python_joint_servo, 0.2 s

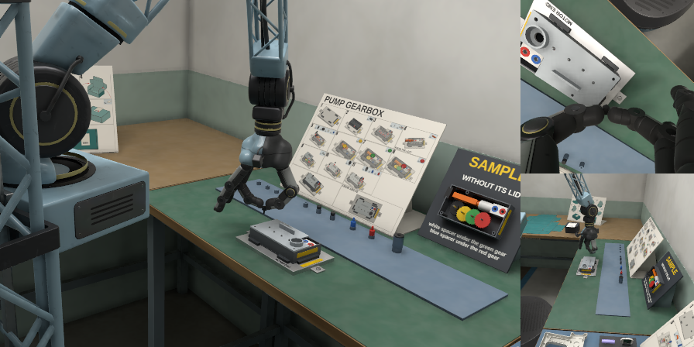R joints 28 37 24 124 -35 25 -85, 587 -70 78, 1 0 -100, -32 95 0, 4, tips 0 -16 158, 30 98 175, 0 11 160, -30 98 175. Torso joints 539. Camera -465 -759 579, 79 53 -32, 57 -82 5
arm.servo_j([0.485, 0.643, 0.418, 2.164, -0.611, 0.435, -1.477])
arm.gripper.move(0.004)
arm.move_thumb(0.000, -0.016, 0.158)
arm.move_index(0.030, 0.098, 0.175)
arm.move_middle(0.000, 0.011, 0.160)
arm.move_ring(-0.030, 0.098, 0.175)
torso.move(0.539)

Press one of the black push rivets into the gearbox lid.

arm.servo_j([0.480, 0.629, 0.387, 2.233, -0.636, 0.380, -1.458])
arm.gripper.move(0.000)
arm.move_thumb(0.000, -0.009, 0.154)
arm.move_index(0.030, 0.099, 0.175)
arm.move_middle(0.000, 0.001, 0.154)
arm.move_ring(-0.030, 0.099, 0.175)
